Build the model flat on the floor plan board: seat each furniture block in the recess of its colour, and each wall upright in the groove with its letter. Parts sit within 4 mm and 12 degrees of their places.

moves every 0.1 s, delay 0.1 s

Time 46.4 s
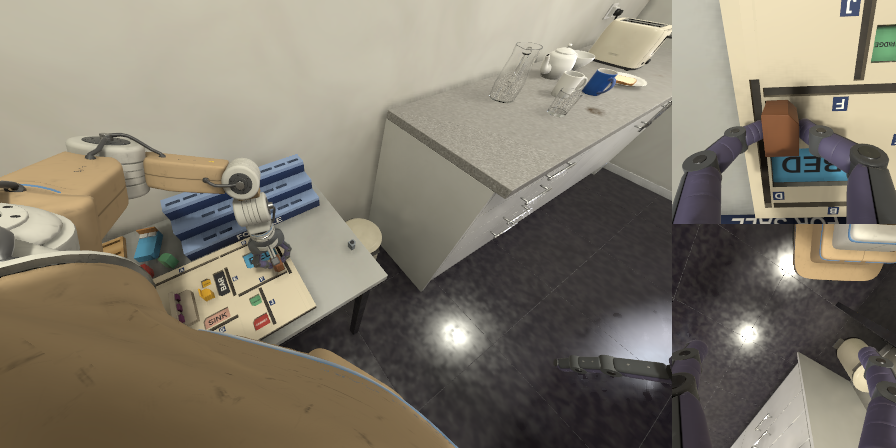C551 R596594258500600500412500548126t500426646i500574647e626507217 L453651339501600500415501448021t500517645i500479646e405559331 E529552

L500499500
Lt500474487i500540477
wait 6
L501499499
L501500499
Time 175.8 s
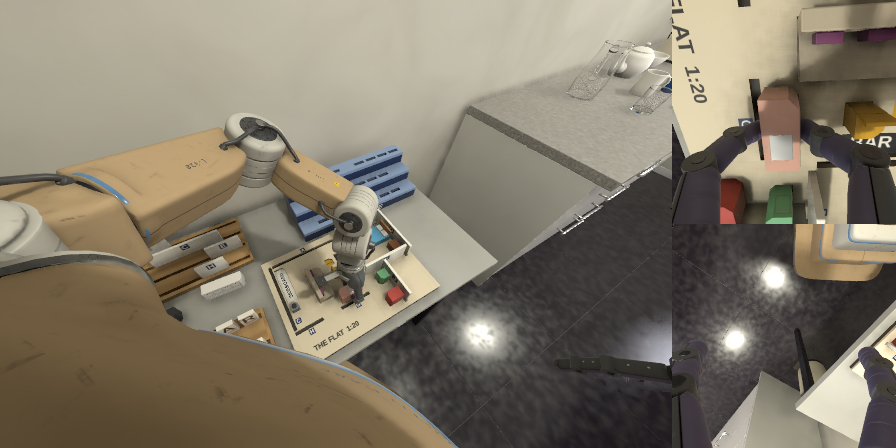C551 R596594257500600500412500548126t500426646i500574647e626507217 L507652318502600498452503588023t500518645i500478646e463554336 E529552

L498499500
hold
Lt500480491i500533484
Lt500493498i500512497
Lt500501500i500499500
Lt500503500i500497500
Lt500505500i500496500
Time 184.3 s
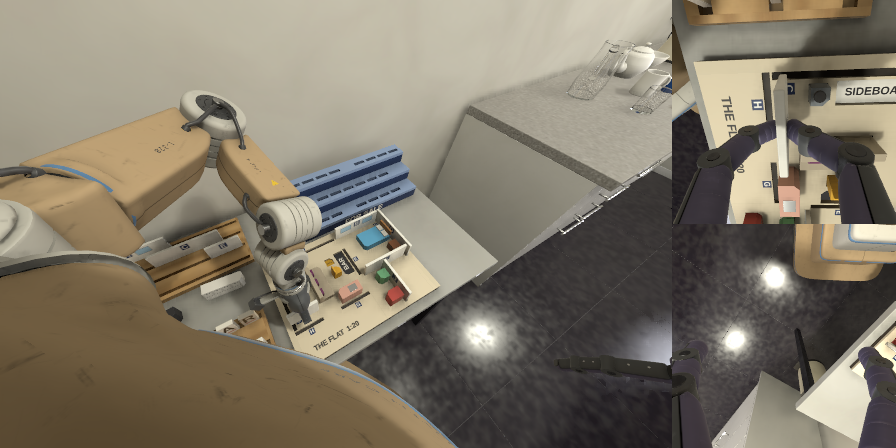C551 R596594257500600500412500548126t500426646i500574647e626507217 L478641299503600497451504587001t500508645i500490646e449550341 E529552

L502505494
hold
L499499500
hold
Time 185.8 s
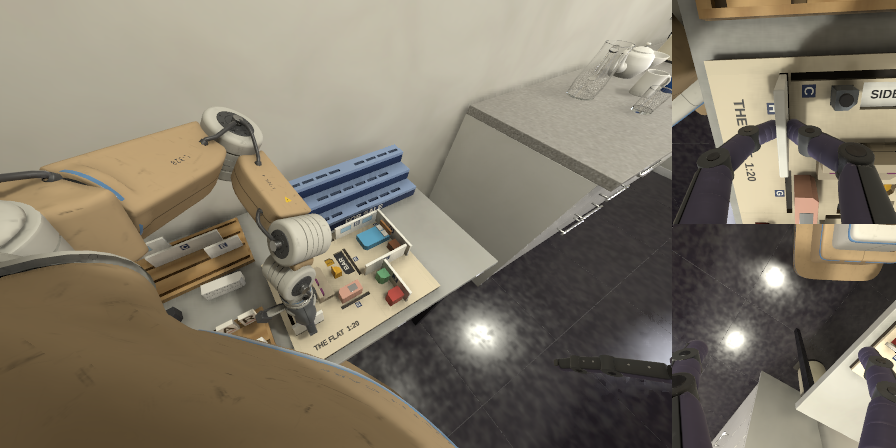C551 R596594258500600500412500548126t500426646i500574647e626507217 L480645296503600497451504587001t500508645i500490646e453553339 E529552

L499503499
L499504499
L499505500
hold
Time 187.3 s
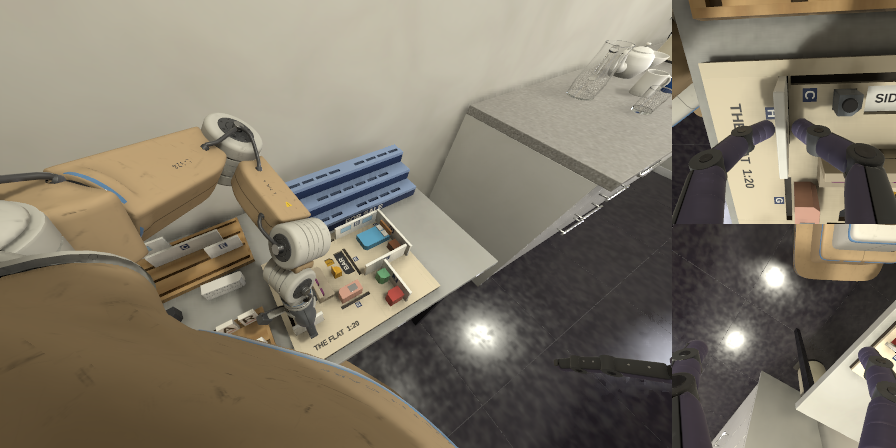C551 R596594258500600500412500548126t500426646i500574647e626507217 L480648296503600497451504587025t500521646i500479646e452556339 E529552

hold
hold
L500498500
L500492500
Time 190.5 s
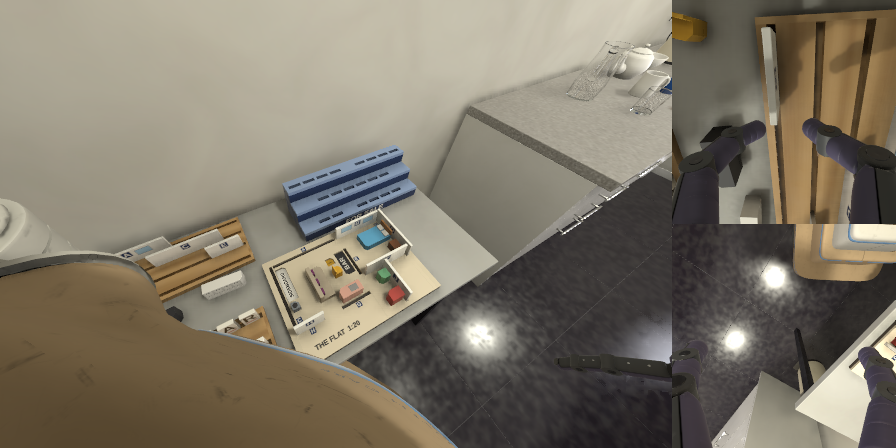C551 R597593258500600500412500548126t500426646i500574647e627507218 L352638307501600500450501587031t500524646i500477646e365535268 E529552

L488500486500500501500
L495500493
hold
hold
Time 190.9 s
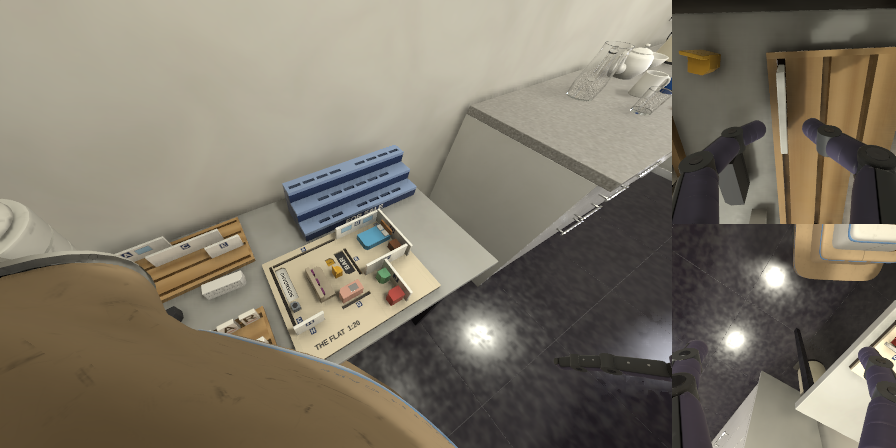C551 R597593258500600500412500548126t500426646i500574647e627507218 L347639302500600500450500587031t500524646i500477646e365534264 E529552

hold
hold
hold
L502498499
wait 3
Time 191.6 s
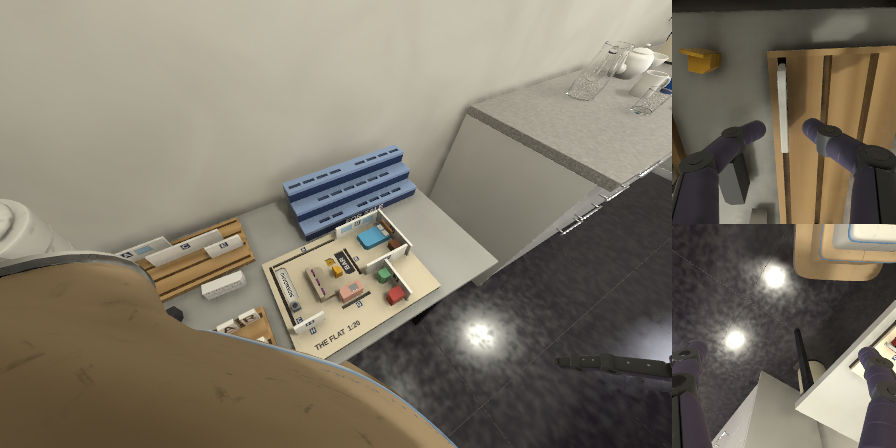C551 R597593258500600500412500548126t500426646i500574647e627507218 L348639302500600500450500587031t500524646i500477646e365534264 E529552

L500505498t500496500i500505500
L500511498
L500514498t500496500
L501515498t500496500i500505500
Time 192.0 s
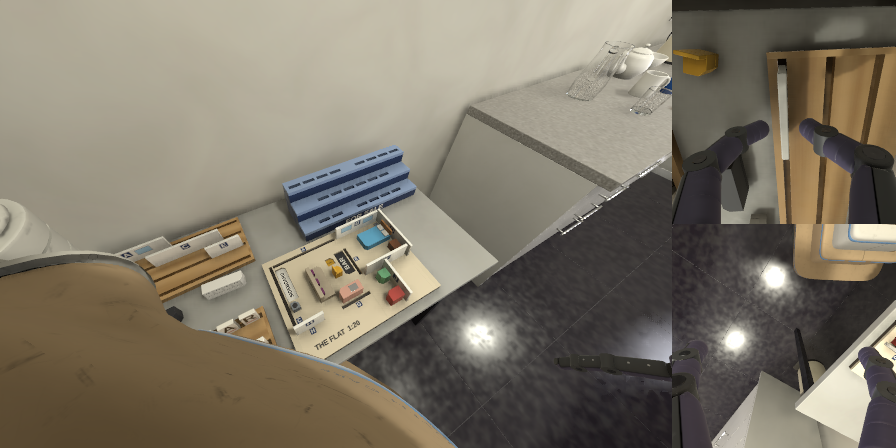C551 R597593258500600500412500548126t500426646i500574647e627507218 L348643302500600500450500587023t500520646i500481646e365537265 E529552

L501512499t500496500i500505500
L501507499t500496500
Lt500496500i500505500
L500499499t500496500i500505500
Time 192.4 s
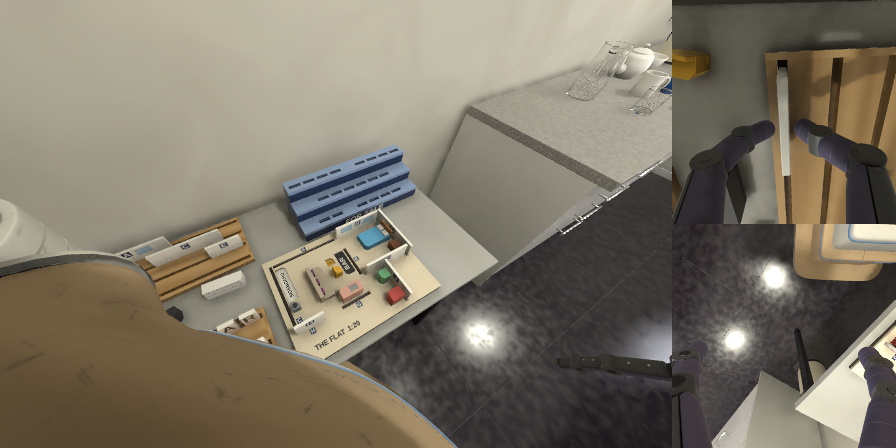C551 R597593258500600500412500548126t500426646i500574647e627507218 L348647302500600500450500587014t500516646i500485646e365539266 E529552

Lt500496500i500505500
Lt500496500i500505500
Lt500496500i500505500
Lt500499500i500501499
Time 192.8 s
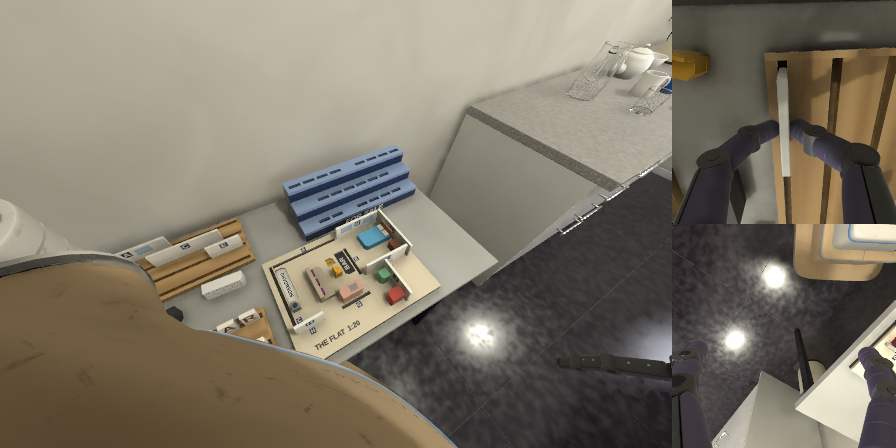C551 R597593258500600500412500548126t500426646i500574647e627507218 L347647302500600500450500587005t500512646i500490647e365539266 E529552

Lt500490495i500516492
Lt500480489i500530481
Lt500474484i500538473
Li500537474
Li500537475
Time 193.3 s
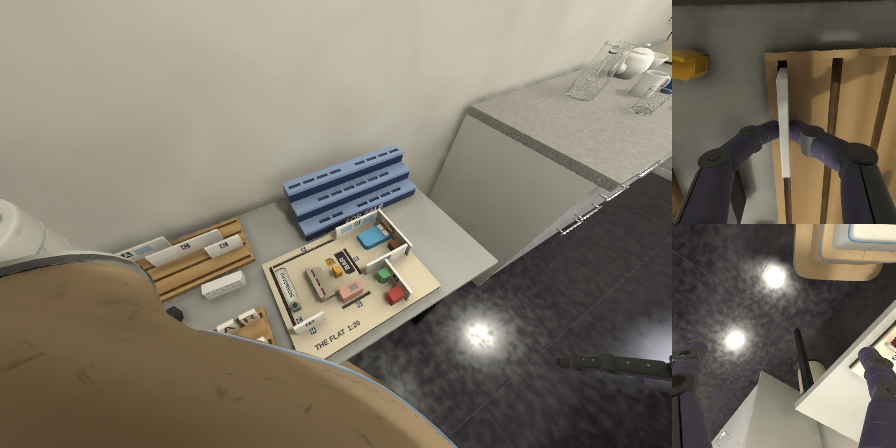C551 R597593258500600500412500548126t500426646i500574647e627507218 L348647302500600500450500587001t500510645i500492645e365539266 E529552

Lt500476486
hold
hold
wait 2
L501491499
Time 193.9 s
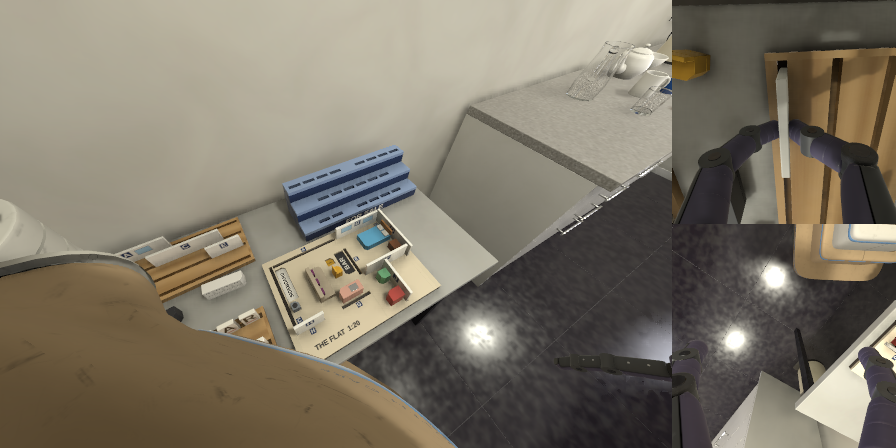C551 R597593258500600500412500548126t500426646i500574647e627507218 L348647302500600500450500587001t500509644i500492645e365539266 E529552

L502481499
Re500499500 L507470502e501485490
L515463507e501483490
L526470514
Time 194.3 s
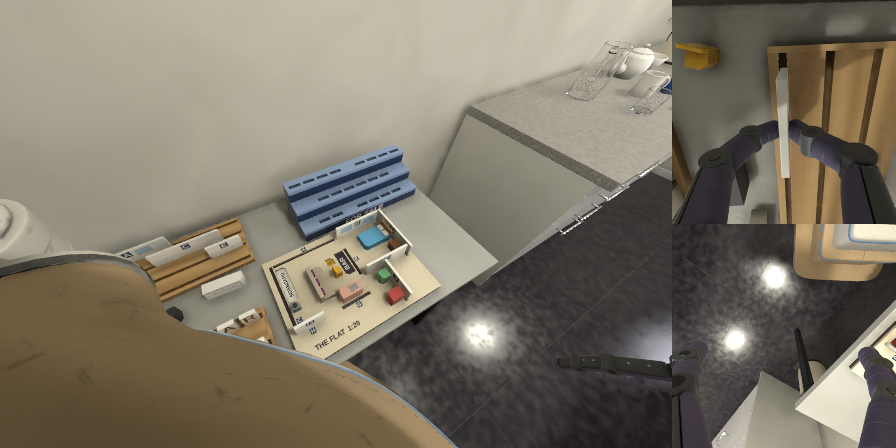C551 R597594258500600500412500548126t500426646i500574647e627507218 L350638303500600500450500587001t500509644i500492645e365535264 E529552

L538481520
L550491525
L557496525499500499500
L563498525e499510532
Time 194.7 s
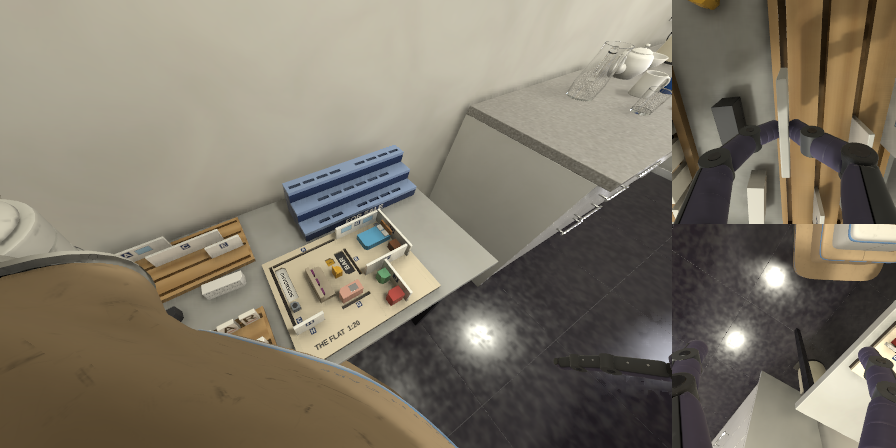C551 R596594258500600500412500548126t500426646i500574647e627507218 L367632312499600500450500587001t500509644i500492645e365531266 E529552

L563499522e502512538
L563499519500501499500
L563498516
L565498514
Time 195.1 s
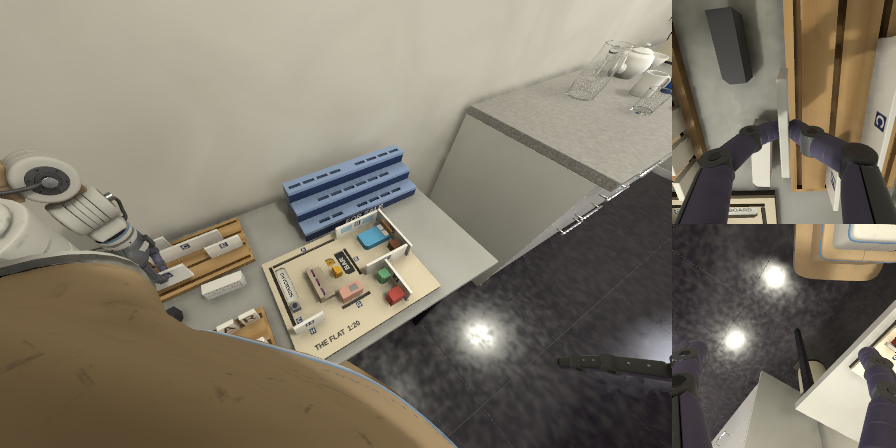C551 R596593258500600500412500548126t500426646i500574647e627506218 L394632321500600499451501587001t500509644i500492645e366535282 E529552

L566498512
L566499509
L567499507
L567498504499499499500e548505561
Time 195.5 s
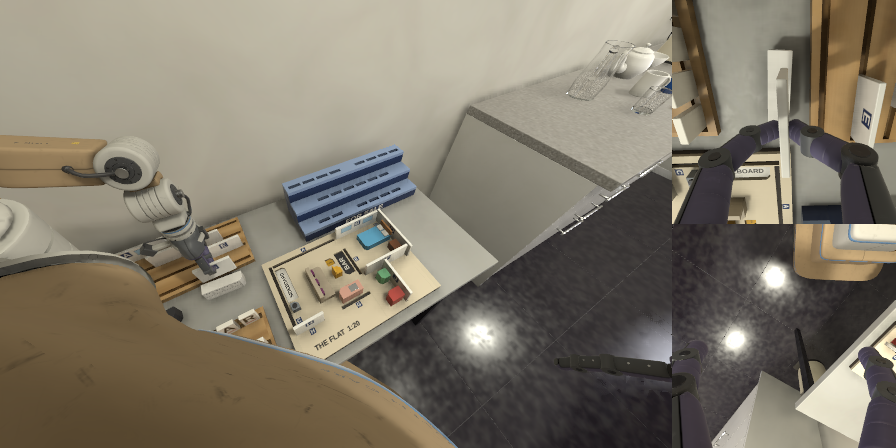C551 R596593258500600500412500548126t500426646i500574647e627506217 L422632327500600499451501587001t500509644i500492645e375538308 E529552

L566498501e555502555
L566498498500500499500
L566499495
L565499493e571499532
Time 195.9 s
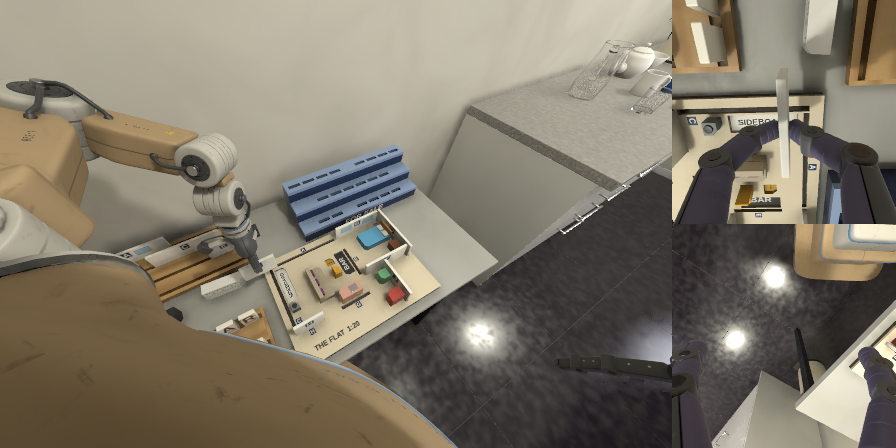C551 R596593258500600500412500548126t500426646i500574647e626506217 L450632327501600499451501587001t500509644i500492645e399540332 E529552

L566498491499500499500e572496524
L565498489e571495515
L565498486e573492507
L565498483e571495499
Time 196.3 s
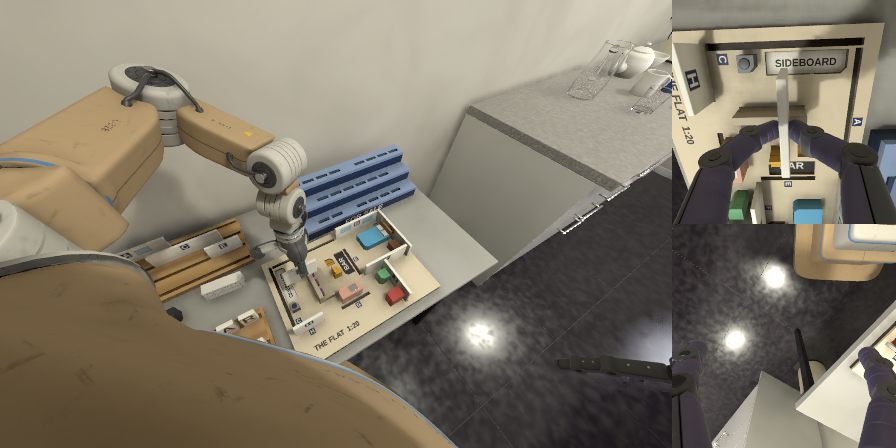C552 R596594257500600500412500548126t500426646i500574647e626506217 L482632323501600498451502587001t500509644i500492645e438538343 E529552

L563499481500501499500e565501492
L555499481e554505488
L546500482500500498500e543503487
L532504486e532505488
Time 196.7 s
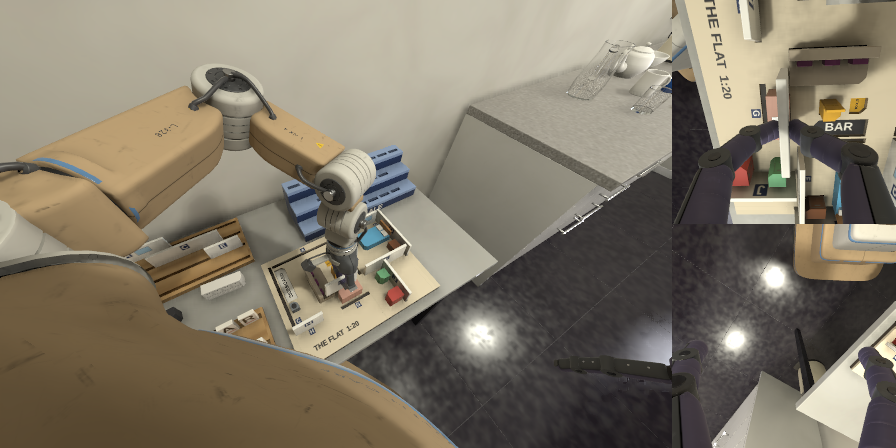C551 R596594257500600500412500548126t500426646i500574647e626506217 L504632316501600497451503587001t500509644i500492645e458539340 E529552

L520510491
L509518496
L502524499
L498521500
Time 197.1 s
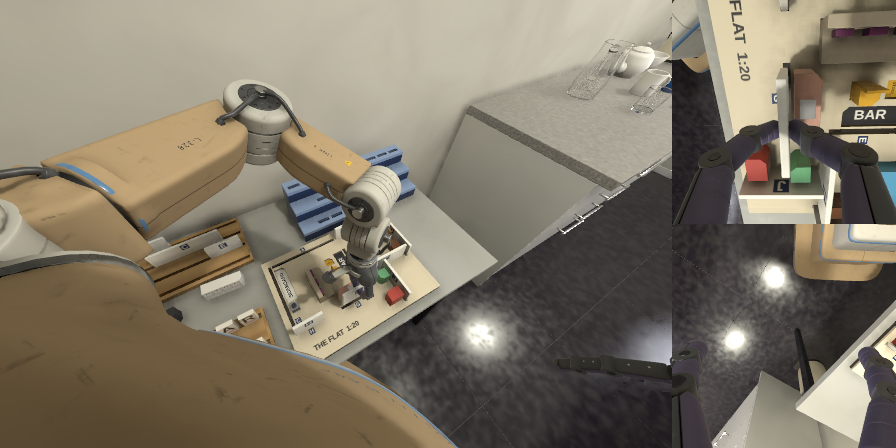C551 R596594258500600500412500548126t500426646i500574647e626506217 L512638313502600497451503587001t500509644i500492645e468542336 E529552

L498513499
L498505499
hold
hold
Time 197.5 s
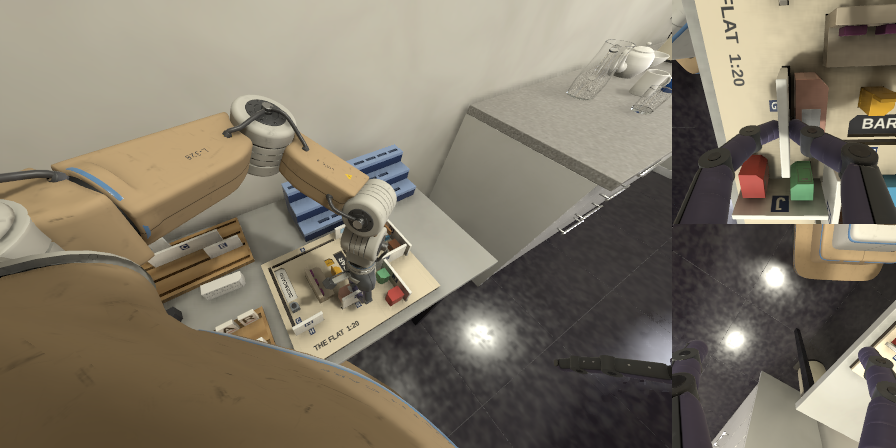C551 R596594257500600500412500548126t500426646i500574647e626506217 L512643313502600498451503587001t500509644i500492645e469547335 E529552

hold
L499499500
hold
L499500500
L498500500499500500500
L498501499
L499502499500500500500
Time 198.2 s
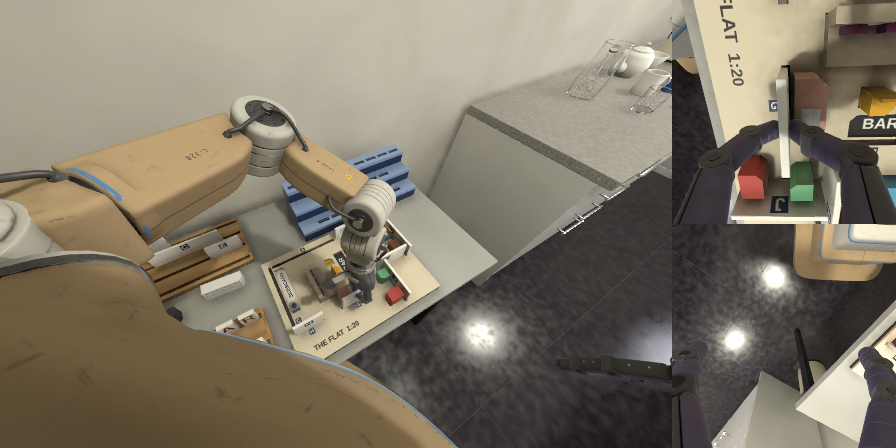C551 R596594257500600500412500548126t500426646i500574647e626506217 L512644313502600497451504587001t500509644i500492645e468547335 E529552

L499502500
L499503500
L498504500
L498505500
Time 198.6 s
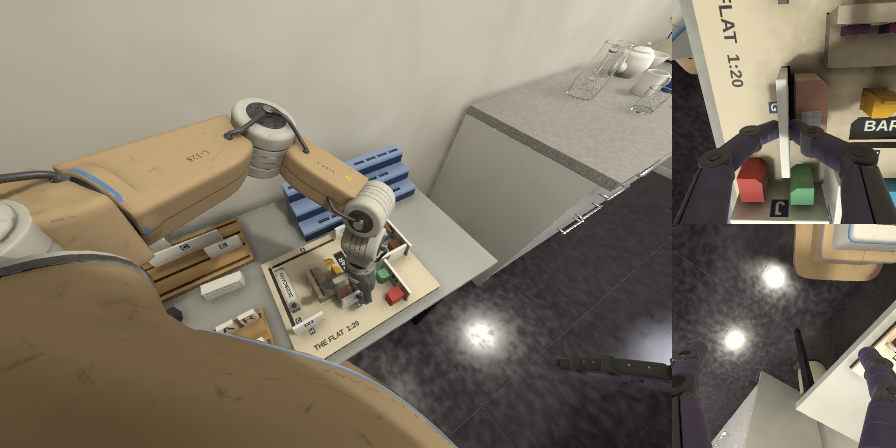C551 R596594257500600500412500548126t500426646i500574647e626506217 L512645313502600497451504587001t500509644i500492645e469548335 E529552

hold
hold
L498502500
L498499500
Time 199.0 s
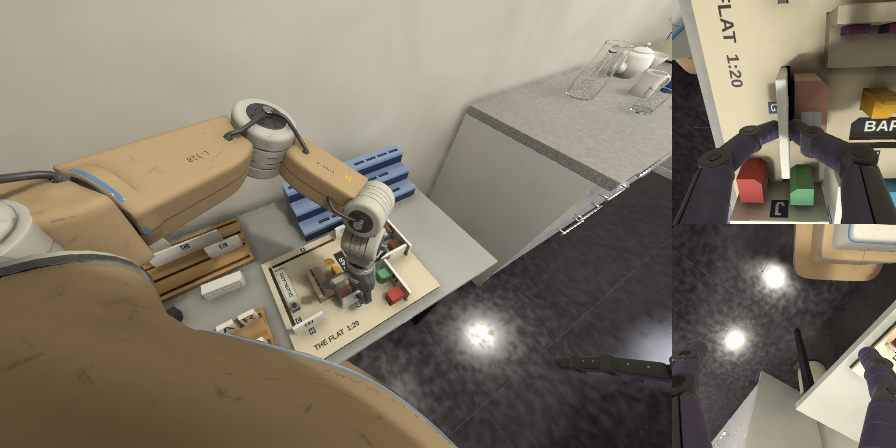C551 R596594258500600500412500548126t500426646i500574647e626507218 L512645313502600497451504587001t500509644i500492645e469548335 E529552

L498497500
L498496500
hold
hold
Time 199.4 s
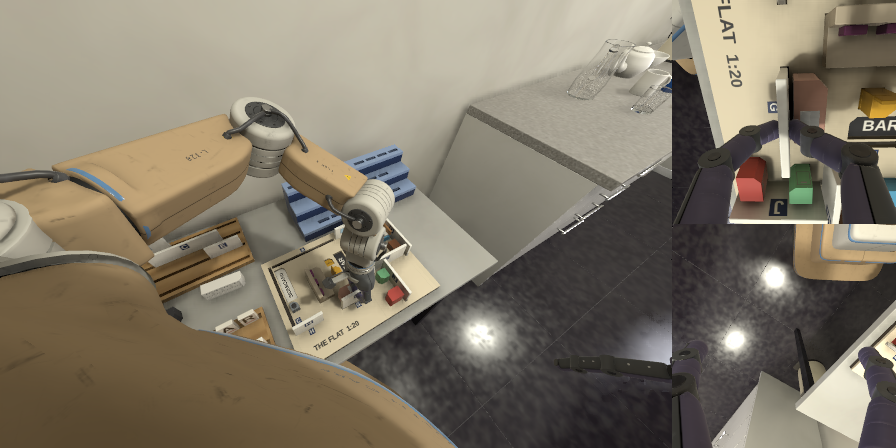C551 R596594258500600500412500548126t500426646i500574647e626506217 L512644313502600497451504587001t500509644i500492645e468548335 E529552

hold
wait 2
L497498499
L497499500
L498499500
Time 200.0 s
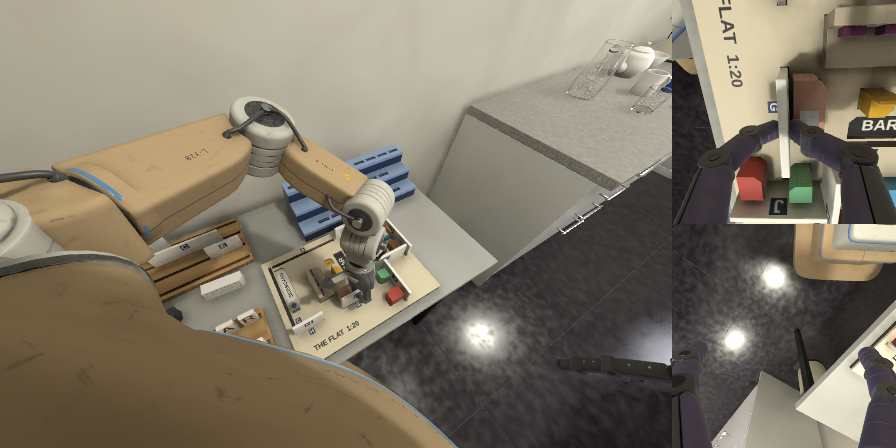C551 R596594257500600500412500548126t500426646i500574647e626506217 L511644313502600497451504587001t500509644i500492645e468548335 E529552

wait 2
L499499499
hold
L499500499
hold
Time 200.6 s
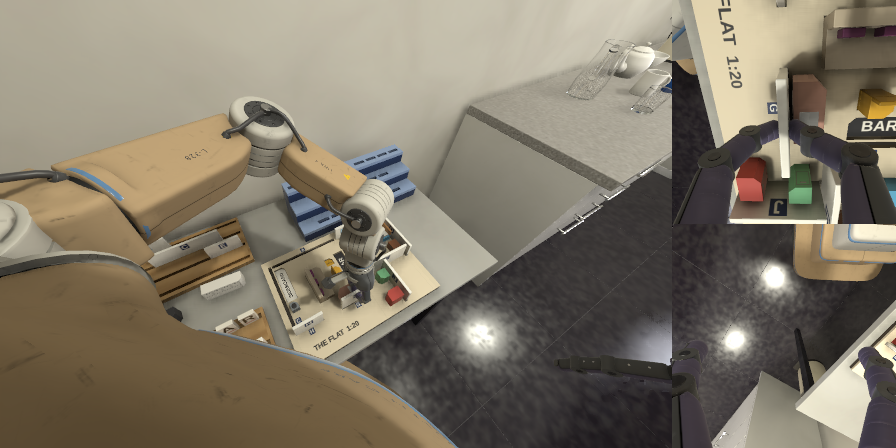C551 R596594257500600500412500548126t500426646i500574647e626506217 L511644313502600497451504587001t500509644i500492645e468548335 E529552

L499501499
L499502500
L499503500
L498504500
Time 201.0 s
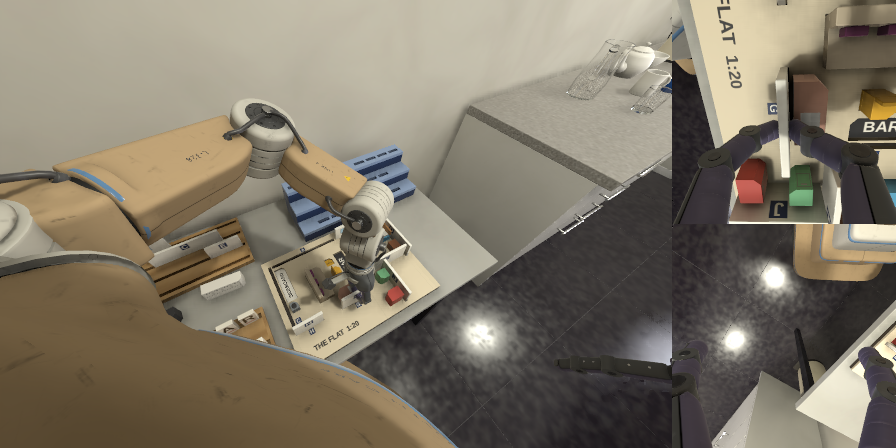C551 R596594257500600500412500548126t500426646i500574647e626506217 L511645313502600497451504587001t500509644i500492645e468548335 E529552

L498504499
hold
hold
hold
L498501499
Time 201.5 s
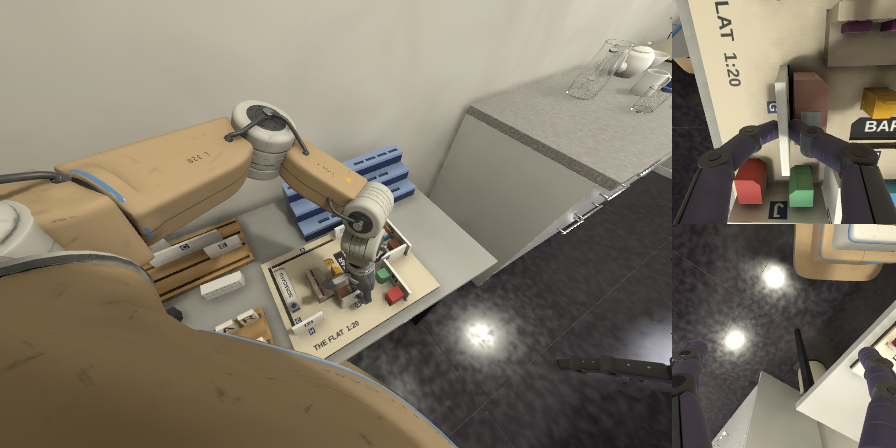C551 R596594257500600500412500548126t500426646i500574647e626506217 L512646313502600497451504587001t500509644i500492645e468549335 E529552

L499500500
L499500500500500499500
L500499499501500498500
L499499499501500497500
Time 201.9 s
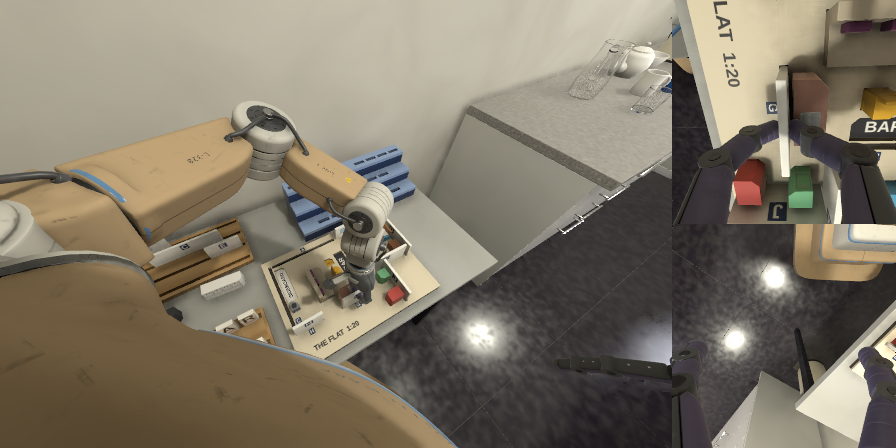C551 R596594257500600500412500548126t500426646i500574647e626506217 L512646313503600498451504587001t500509644i500492645e468549335 E529552

L497500498501501496500
L496501498502501496500
hold
hold
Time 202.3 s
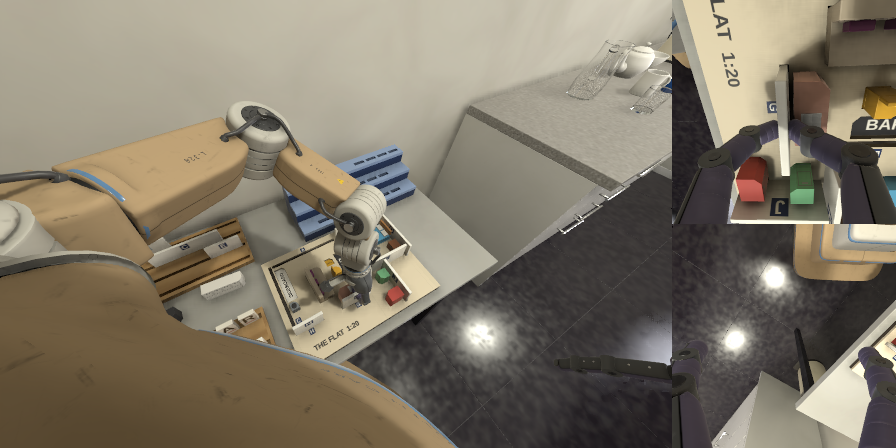C551 R596594257500600500412500548126t500426646i500574647e626506217 L512646313508600500452504588001t500509644i500492645e466550336 E529552

L498501499500500499500
hold
hold
L498500500t500482490i500529482
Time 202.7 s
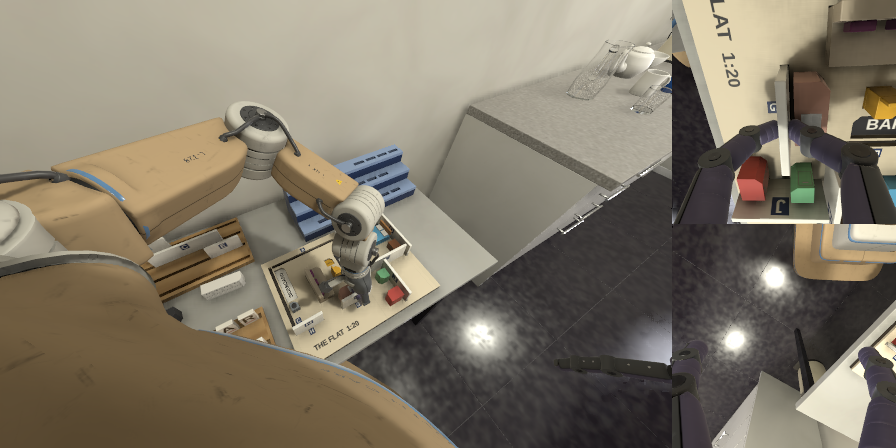C551 R596594258500600500412500548126t500426646i500574647e626506217 L512646313508600500452504588001t500509644i500491645e465550336 E529552

L498498500t500494497i500511495
L497493500t500501500i500499500
L495487500t500503500i500497500
L488482500t500504500i500495500
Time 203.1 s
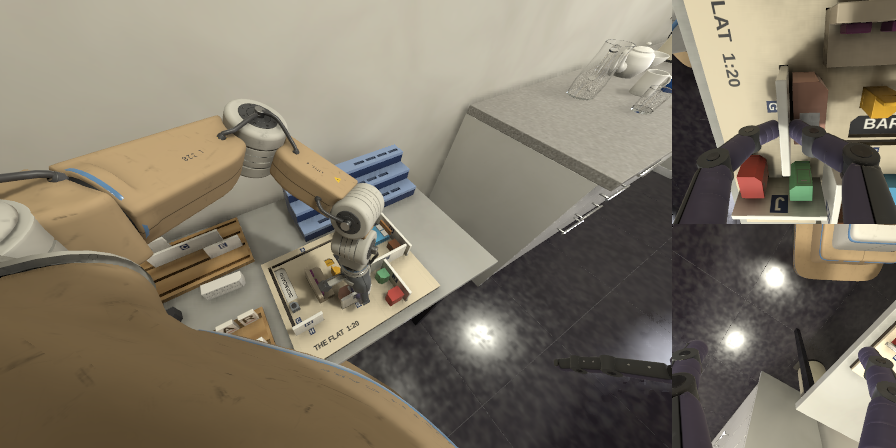C551 R596594257500600500412500548126t500426646i500574647e626506217 L511645313508600500452504588004t500511645i500490646e465549336 E529552

L478481502500500501500t500518501i500481500
L465488503t500524501i500475500e475487510
L453495505500501501500t500519501i500480501e464491511
L443499506500502502500t500509500e454497510
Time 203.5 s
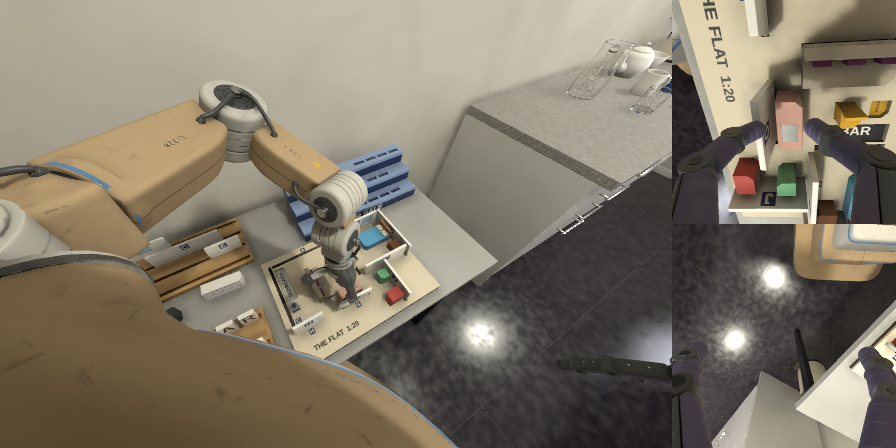C551 R596594257500600500412500548126t500426646i500574647e626506217 L500639314508600500452504588042t500530646i500472646e458544340 E529552

L439499506i500497500e446498507
L436499506500501502500
L435499506500501502500
L436500506500502503500
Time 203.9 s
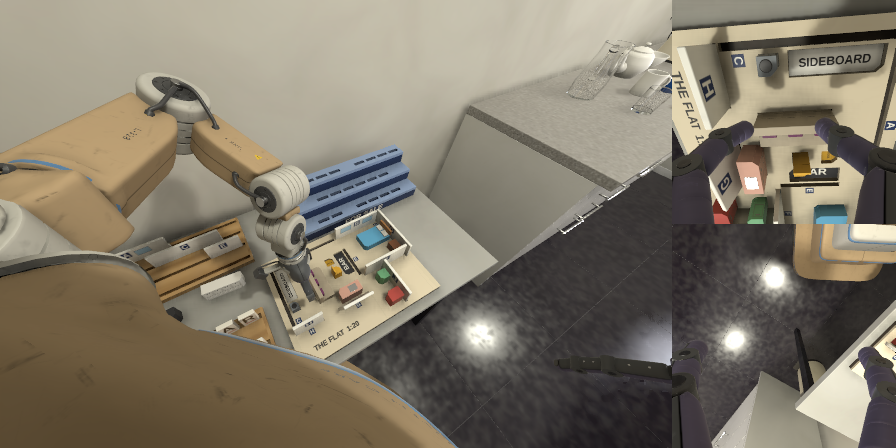C551 R596594257500600500412500548126t500426646i500574647e626506217 L474639317506600500454503589052t500535646i500466646e435543343 E529552

L437500507
L437499507500501502500
L437499506500501502500
L438502506500501502500
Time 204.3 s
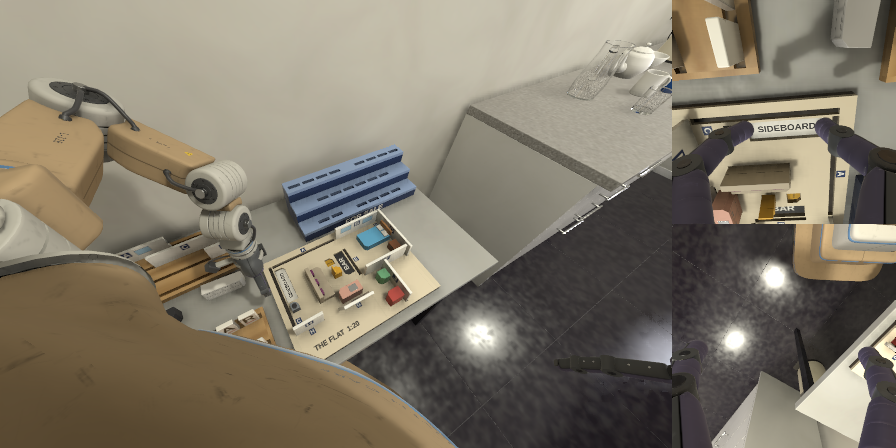C551 R596594257500600500412500548126t500426646i500574647e626507217 L448639320503600500456502590052t500535646i500466646e405542335 E529552

L439507506501501502500
L448513505501501502500
L457517504500501502500
L470513503500501502500
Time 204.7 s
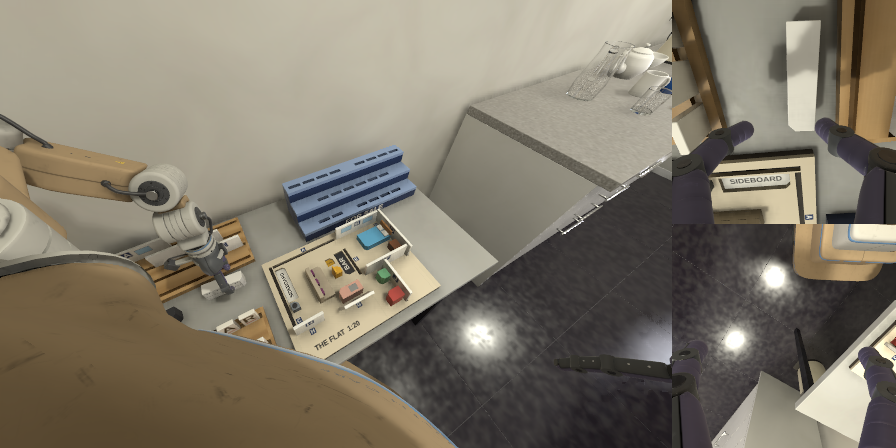C551 R596594258500600500412500548126t500426646i500574647e627507217 L424643323501600500457501590052t500535646i500466646e382541317 E529552

L482507502501501501500
L492503500
hold
hold
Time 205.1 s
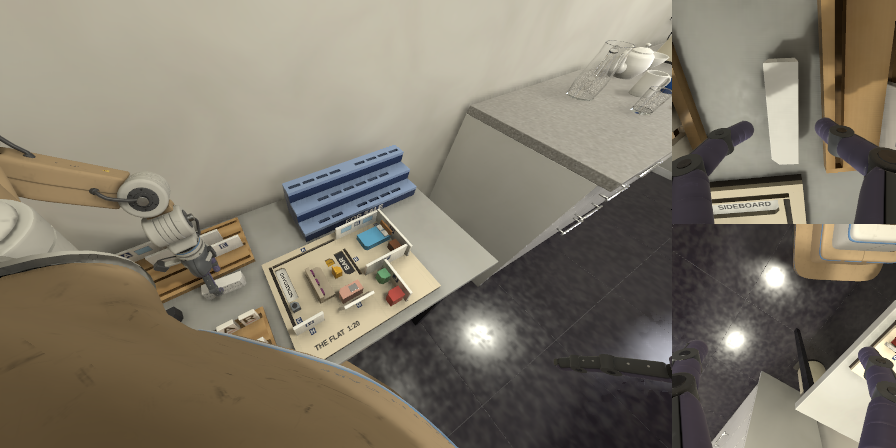C551 R596594258500600500412500548126t500426646i500574647e627507217 L417647324500600500458500591052t500535646i500466646e378541312 E529552

L500498499
L500499499t500495500i500505500
L501504499
L501510499
L500513498t500495500i500505500
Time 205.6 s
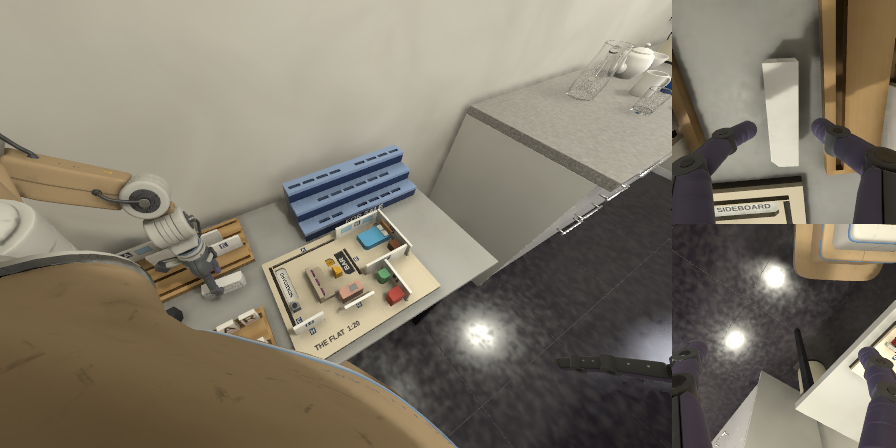C551 R596594258500600500412500548126t500426646i500574647e627507217 L417649324500600500458500591044t500531646i500470646e379541313 E529552

L501514499t500495500i500505500
L500511498i500505500
L500507499t500495500i500505500
Lt500496500i500505500
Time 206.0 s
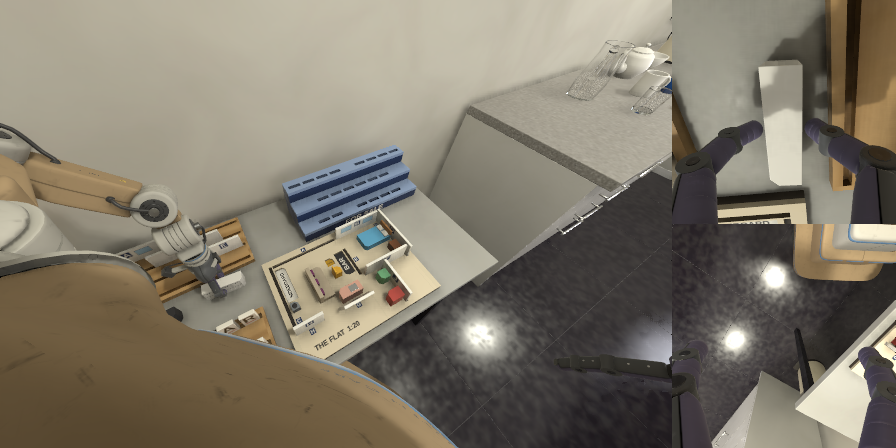C551 R596594258500600500412500548126t500426646i500574647e627507217 L417654324500600500458500591035t500526646i500475646e381543315 E529552

Lt500496500i500505500
Lt500496500i500505500
Lt500500501i500501500
L500499499t500490497i500515495
Lt500479491i500530486
Lt500471485i500540477
